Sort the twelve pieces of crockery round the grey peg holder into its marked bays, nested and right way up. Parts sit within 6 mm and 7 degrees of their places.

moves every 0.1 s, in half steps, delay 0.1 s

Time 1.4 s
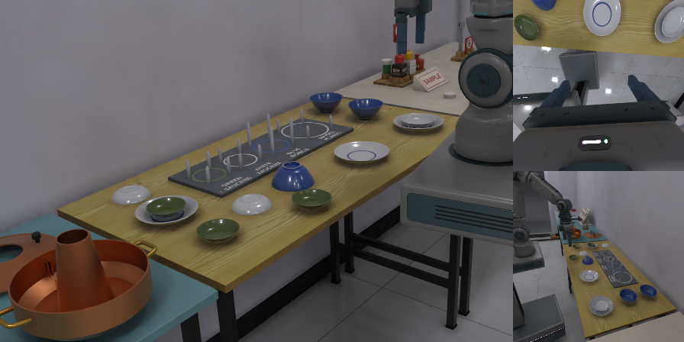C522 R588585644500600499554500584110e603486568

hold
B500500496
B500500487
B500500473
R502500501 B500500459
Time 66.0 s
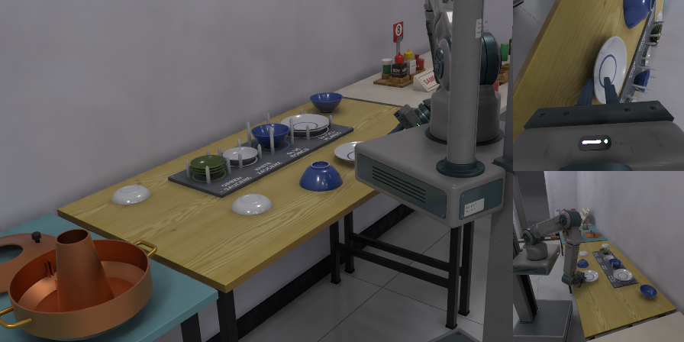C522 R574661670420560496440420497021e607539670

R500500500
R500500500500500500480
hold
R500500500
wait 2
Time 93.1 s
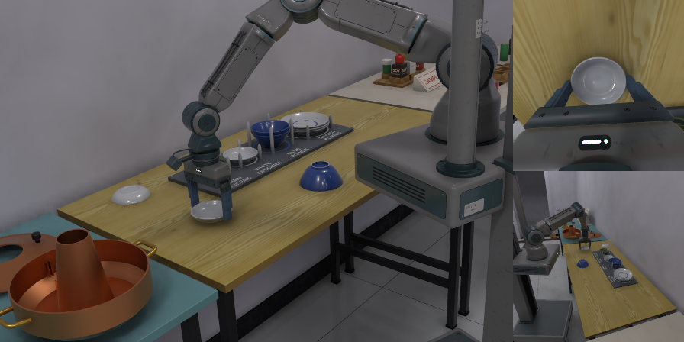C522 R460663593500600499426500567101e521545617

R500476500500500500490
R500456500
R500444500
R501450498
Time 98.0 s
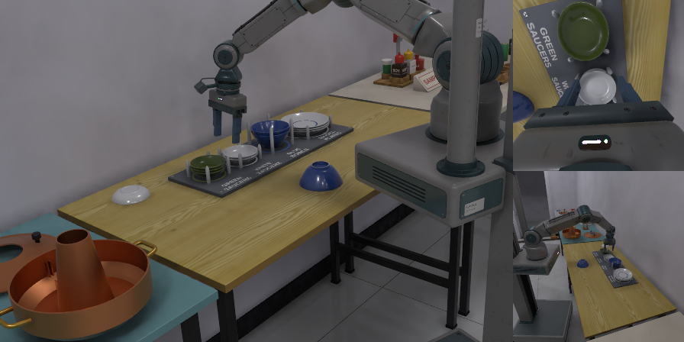C522 R463644667483599496438493578066e548544653

R430504458492526529500
R430506458492526529500
R430506458490526527500
R431508459490526527500
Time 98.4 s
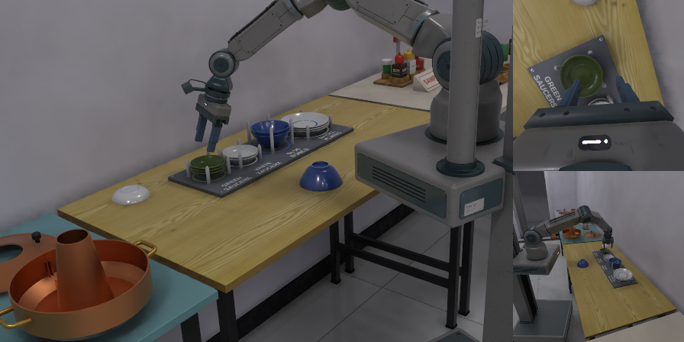C522 R448645658463593495456487589066e543546650

R431508459492526529500
R431506459492526529500
R433506460492526529500
R432508462492526529500
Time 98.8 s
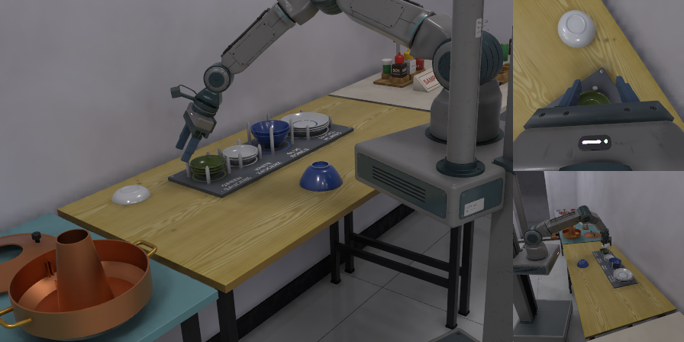C522 R434647650445583498476487596066e536547642

R433508460493526527500
R433510460493526527500
R433510460492526529500
R432512462492526529500
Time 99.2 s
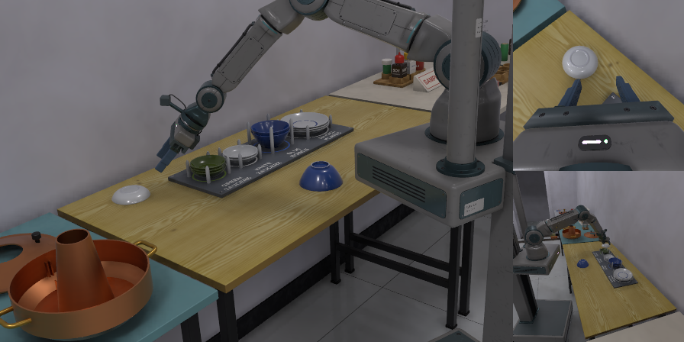C522 R419649641430571505498490599066e524550627

R433516463492526529500
R436520462493524527500
R450526470495520521500
R468528480495514514500
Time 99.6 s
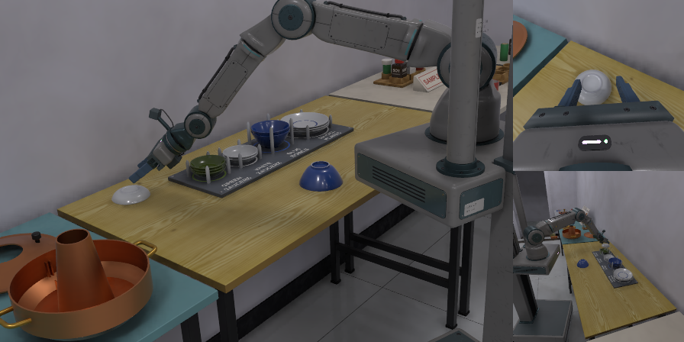C522 R406653633419557515517498599066e514560610

R485520490497508508500
hold
R500500500
hold
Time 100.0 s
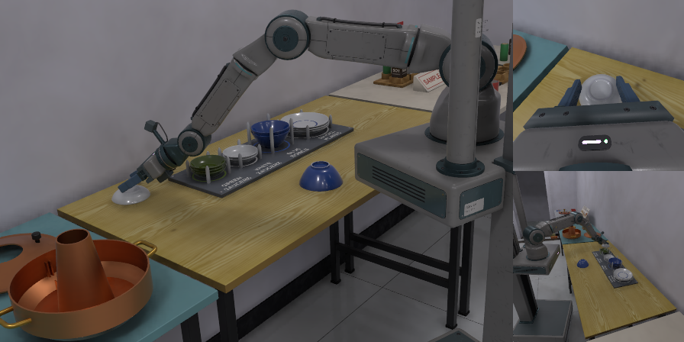C522 R402656632417553518522500598066e512564607

hold
R500506503
R500510503
R500512503
R502508501
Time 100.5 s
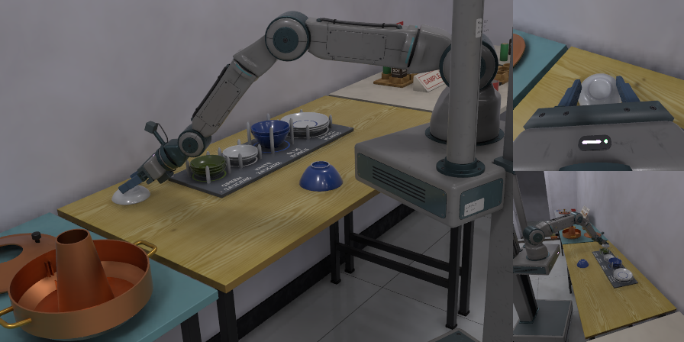C522 R402658632417553518522500598066e512565608

R502508501
R500508500
R500508500
R500506500
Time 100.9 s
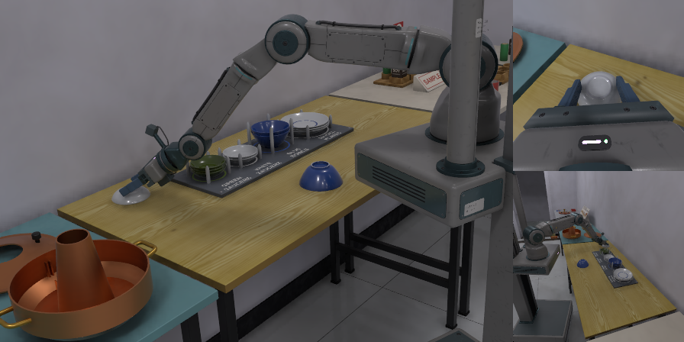C522 R402659632417553518522500598066e512567608

R500500500
hold
hold
hold
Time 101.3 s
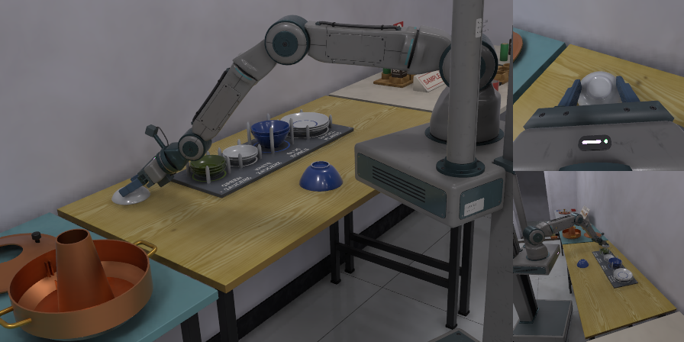C522 R402659632417553518522500598066e512567608

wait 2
R502500501500500500460
R502500501500500500460
R503504500500500500460
R502506501501500498490
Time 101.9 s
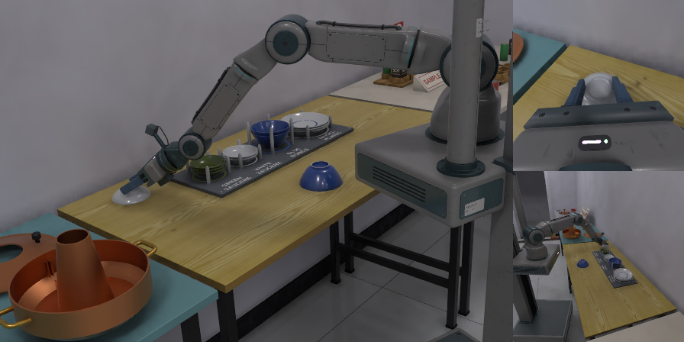C522 R402659632417552518522500598051e512566608

R502504501500500497490
R502498501500500497490
R502490501
R500478500
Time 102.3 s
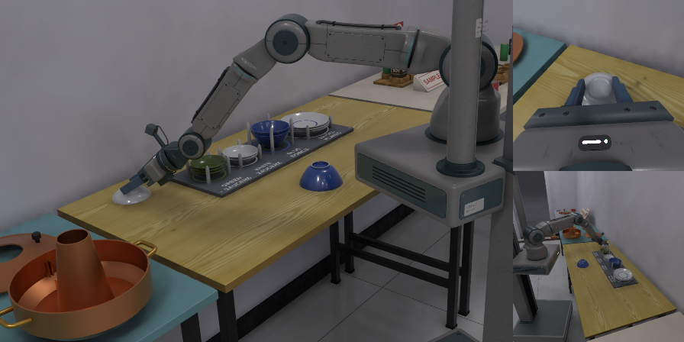C522 R403658632417553518522500598051e512565608

R500468500
R500470500
R500476500
R500486500
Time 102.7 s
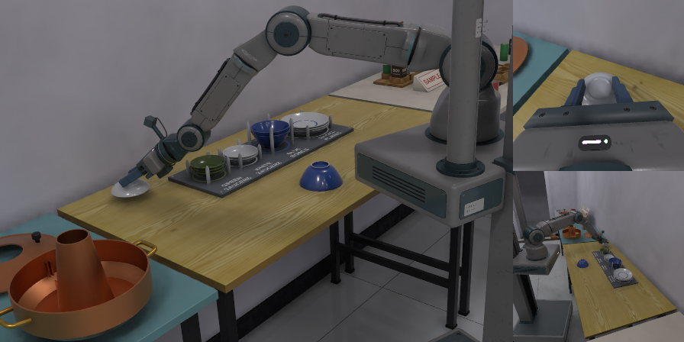C522 R403653632417553518522500598051e513561607

hold
hold
hold
R512486496502498494500
R526474491504496483500
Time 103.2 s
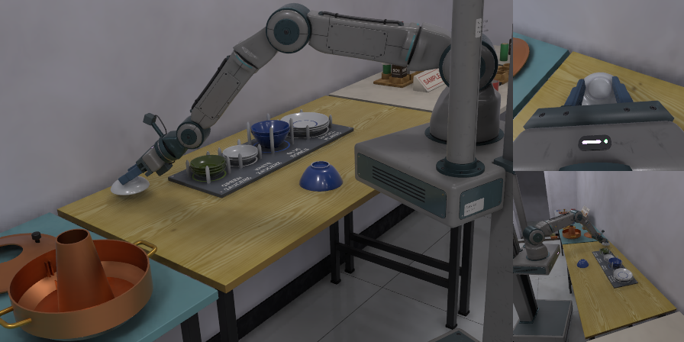C522 R403652632418554518522500598051e513559607

R538472488507494473500
R548484485507492466500
R552492485508492461500
R553496484508492461500
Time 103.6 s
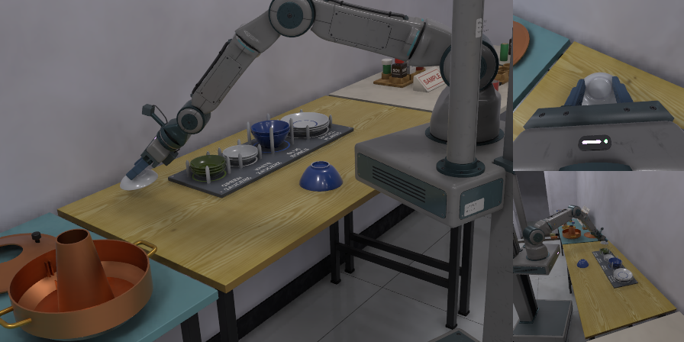C522 R411647630429568517516491598051e516547603

R554498482508492461500
R555500485508490461500
R555500485509490460500
R555500485509492460500
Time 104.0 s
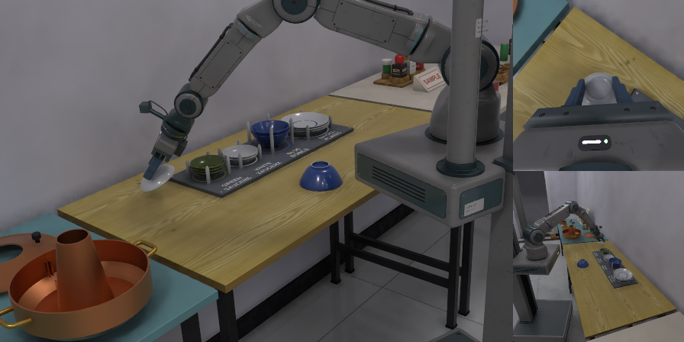C522 R423647626449584518505482598051e518541598

R554502482509492463500
R555502485509492463500
R556500486508492461500
R556500486508492461500
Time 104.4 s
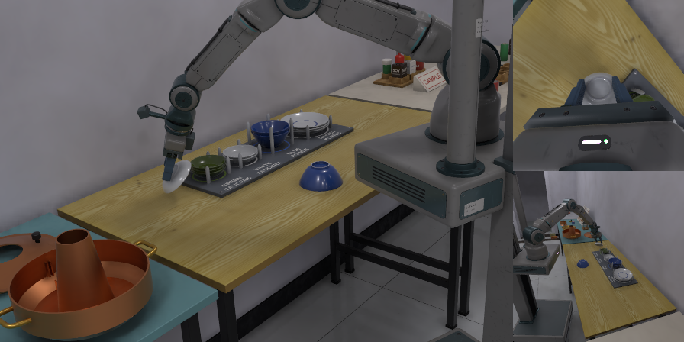C522 R434647623473594521494476597051e518539593

R555500485508492461500
R555502485508490461500
R556500486509490463500
R556498486509492463500
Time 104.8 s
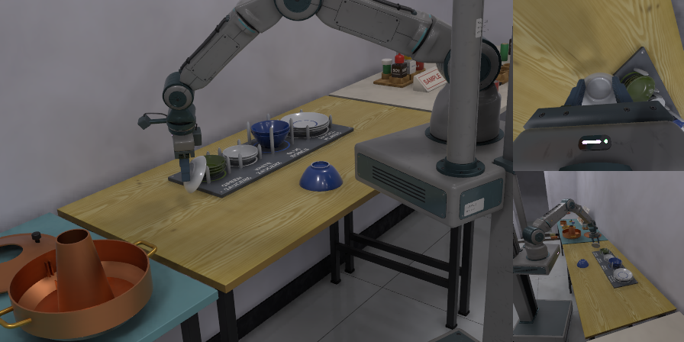C522 R446647620498597526480474595051e517540590

R556498486508492461500
R555500485508492461500
R555500485508492461500
R556498486511492461500
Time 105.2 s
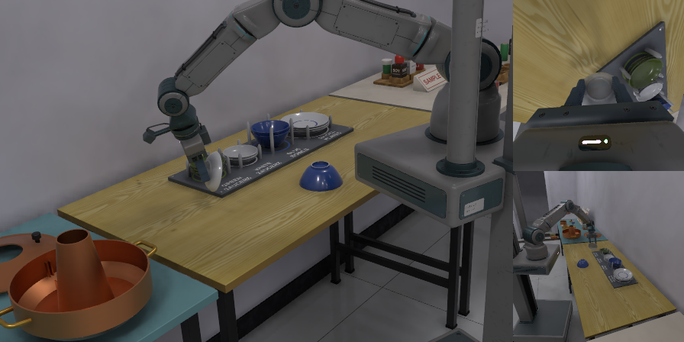C522 R458647617522592532467476591051e515544586

R555498488509490463500
R554498486508490461500
R554498486508492461500
R554500486509492463500
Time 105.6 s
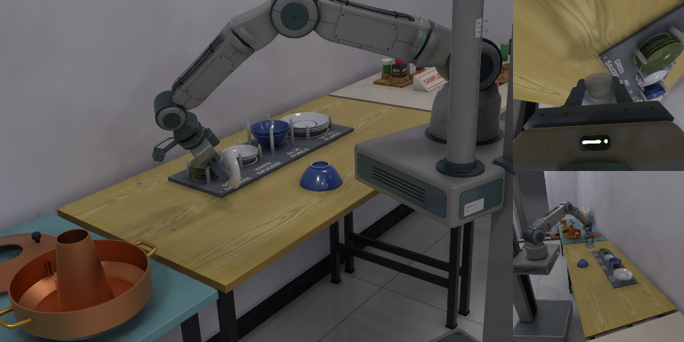C522 R469647614544580540455481587051e513549581

R552502488509492463500
R555504488509492460500
R552506488508492461500
R551510487509492463500
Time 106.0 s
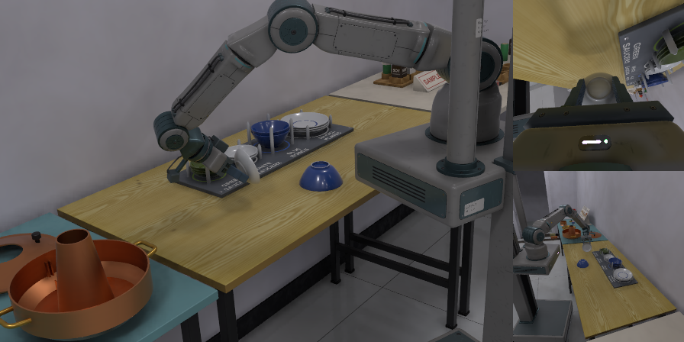C522 R480647611562562548446489583051e511556577

R549520486508492464500
R542530488508492469500
R529540494505496479500
R515544496503498490500
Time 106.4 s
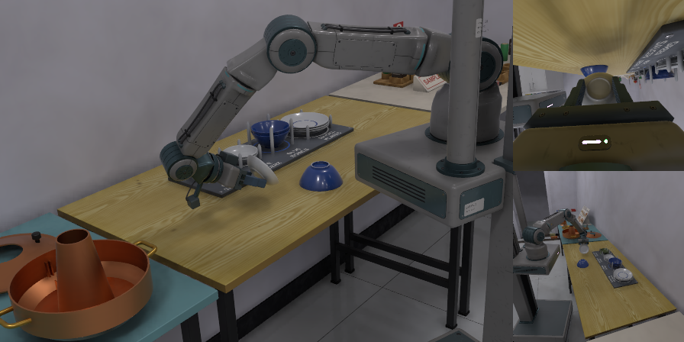C522 R490652609571543555440499580051e510566573

R506538499
R502528501
R502516501
R500506500
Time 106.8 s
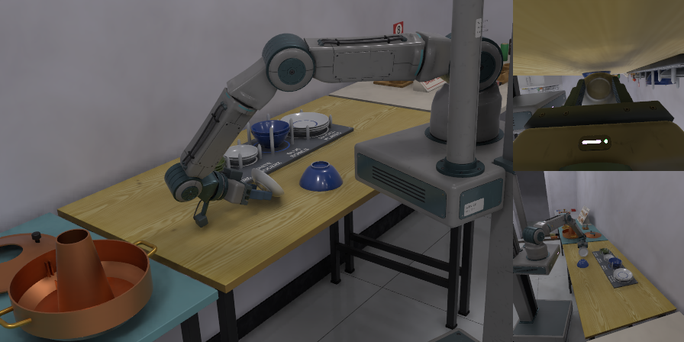C522 R491659609572541555439500579051e509572573

hold
hold
R500502500500500500512
R500504500500500500524
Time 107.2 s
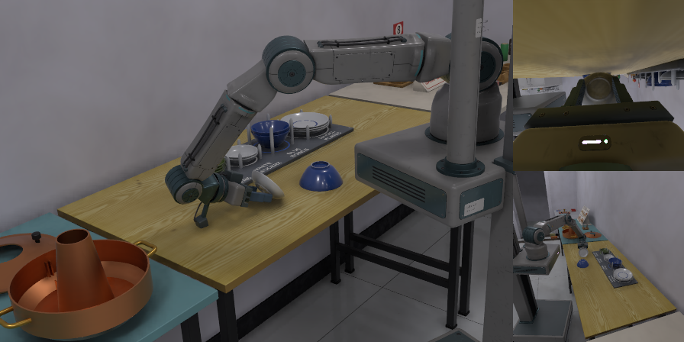C522 R491660609572541555439500579063e509572573

R502504501
R502504501500500500512
R500504500
R500506500500500500511
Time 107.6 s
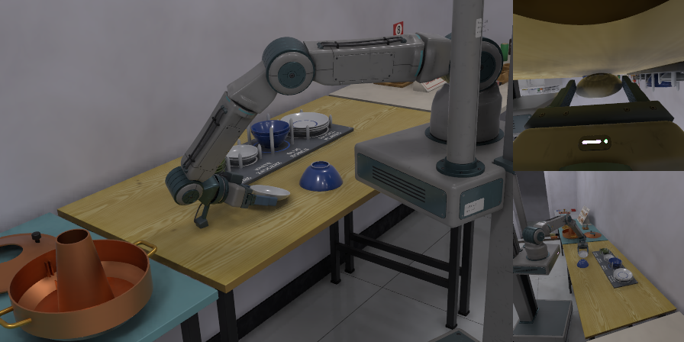C522 R491661609572541555439500579087e509573573

R500506500
R500504500500500500512
R500504500
R500502500
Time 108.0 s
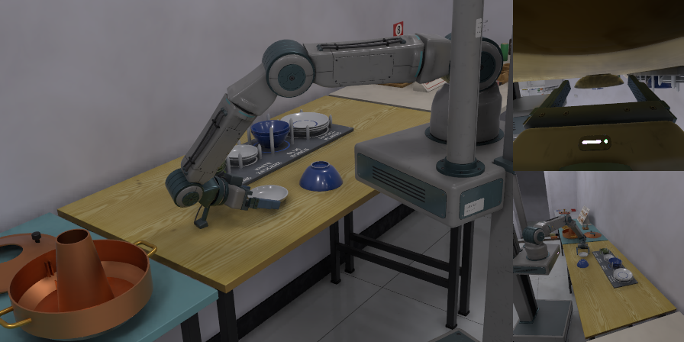C522 R491662609572541555439500579110e509574573

R495488497
R489470492
R488462489
R493464493
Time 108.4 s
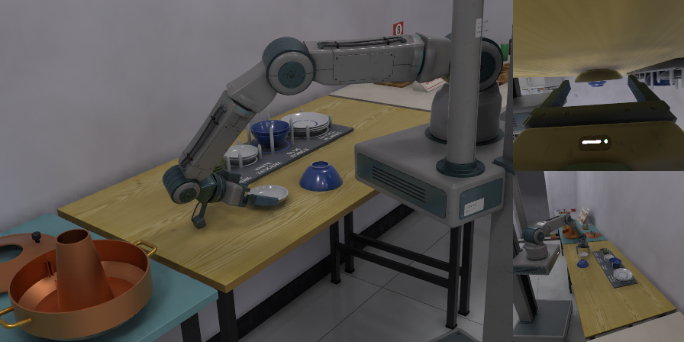C522 R489657607572541555439500579110e509572572

R495478497
hold
hold
R502500501
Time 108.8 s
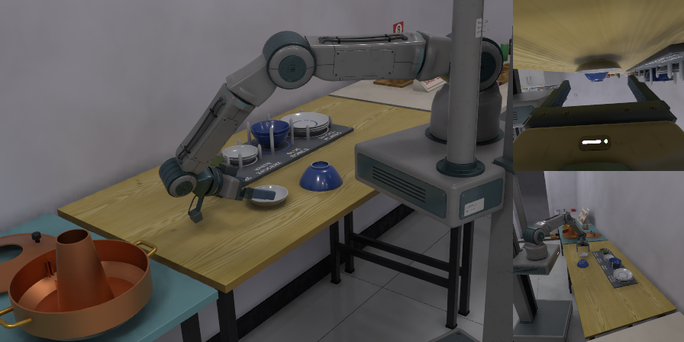C522 R488655607572541555439500579110e509570572

hold
R503500502493498507500
R504502505484496516500
R507502507478496524500
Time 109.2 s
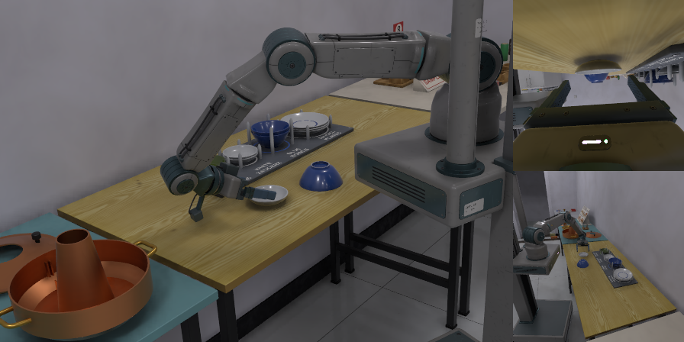C522 R489655607569548554438501579110e510565573

R508504506476496527500
R507502505475496529500
R505502506473496528500e523424523
R505502506473494528500
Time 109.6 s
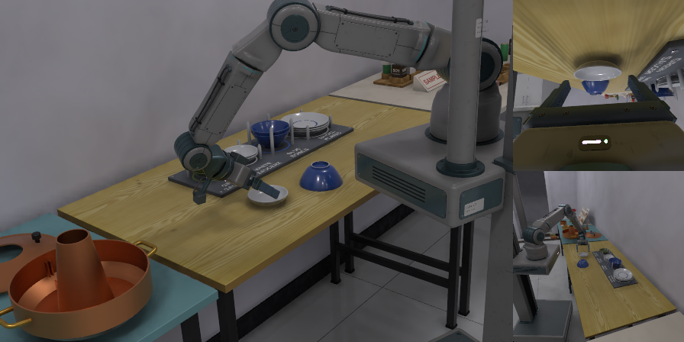C522 R490656609556569545435502576110e514548578

R505502506476494527500
R505500503475496529500
R505500503475496529500
R507500505473496528500
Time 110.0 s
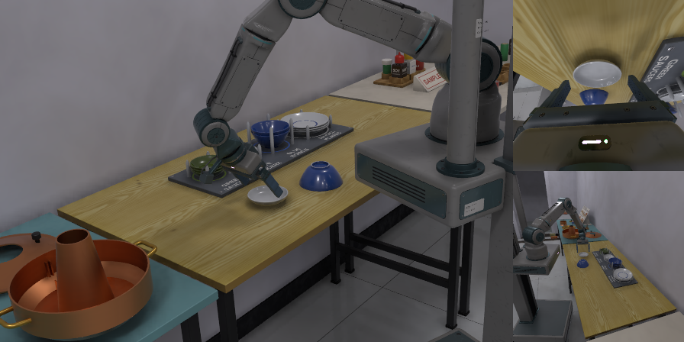C522 R491656609538586533432502573110e520534585

R507500505474496526500
R505500503475494529500
R505498503475494529500
R505496503473496528500
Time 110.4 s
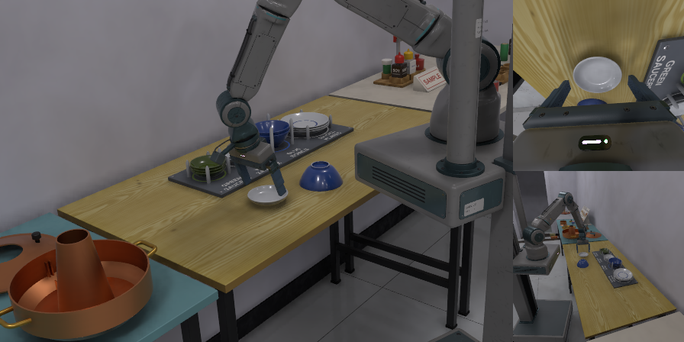C522 R493656610519597517429502570110e527525595

R504496505474496526500
R505498503478496524500
R503496502483496520500
R502498501489498512500
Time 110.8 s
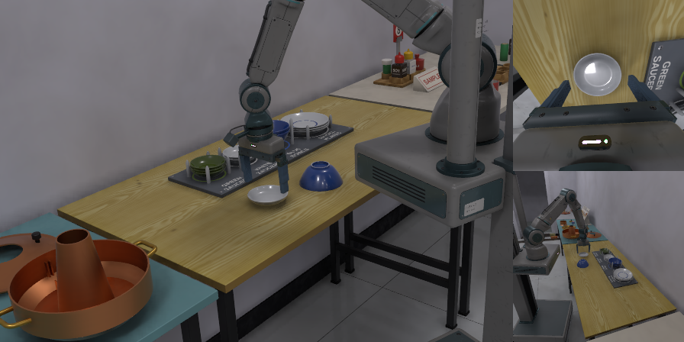C522 R494656611502600502426500568110e534520608

hold
hold
hold
R502516497
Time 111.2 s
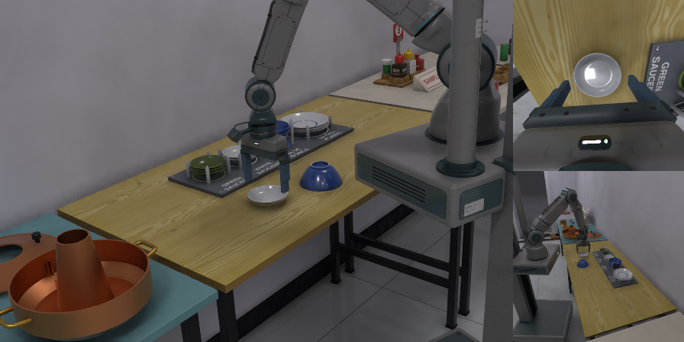C522 R494655611500600500426500568110e535519610

R502532494
R501536496
R500528500
R502516501
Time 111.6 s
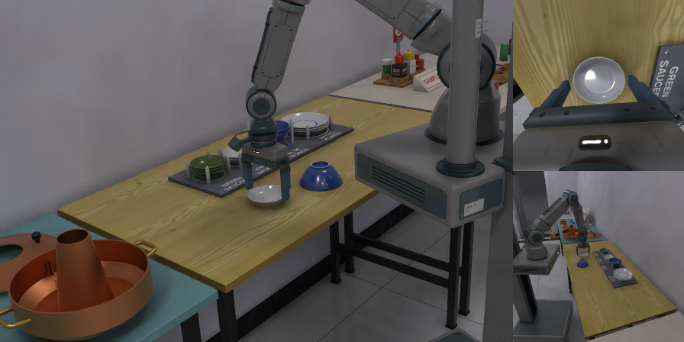C522 R494662610500600500426500568110e531524610

hold
hold
R500498500500500500460
R500498500500500500460
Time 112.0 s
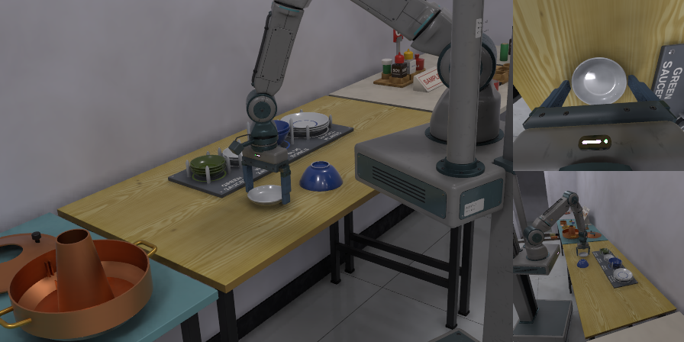C522 R494663610500600500426500568101e531524610

R500500500500500500460
R500500500500500500490
R502496501500500500490
R500476500500500500490
R500456500
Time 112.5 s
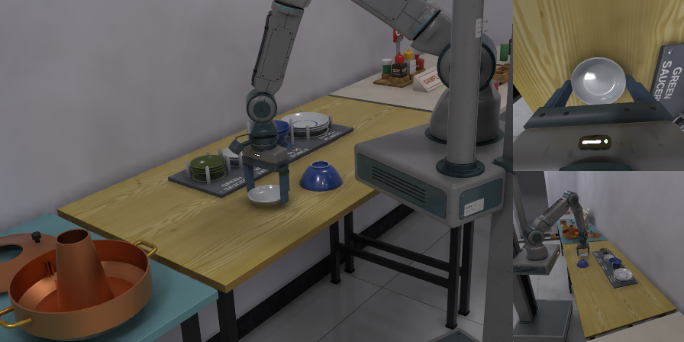C522 R494661610500600500426500568101e532523610

R500446500
R500450500
R500468500
hold
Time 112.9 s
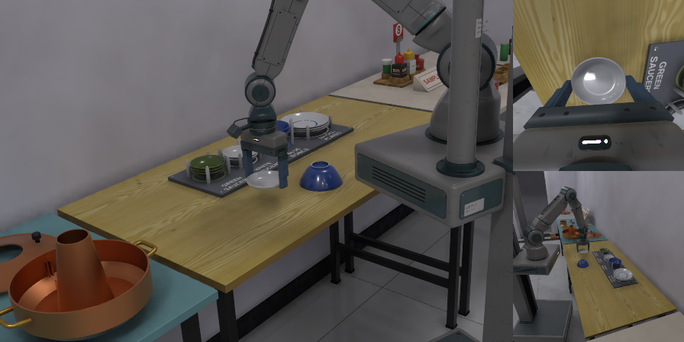C522 R494651610500600500426500568101e537517609

hold
hold
R498484513
R492470531
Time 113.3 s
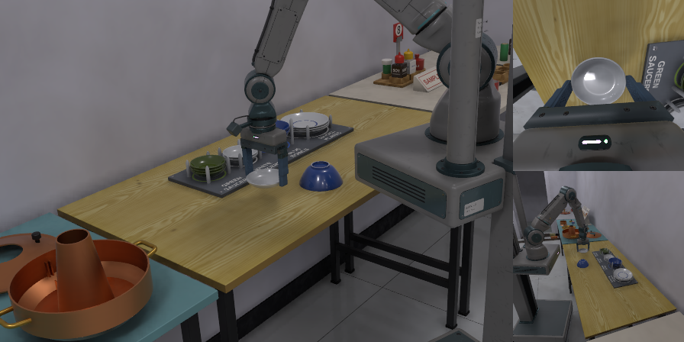C522 R494650611500600500426500568101e538516610

R483466562
R475474588
R471484604
R469490610
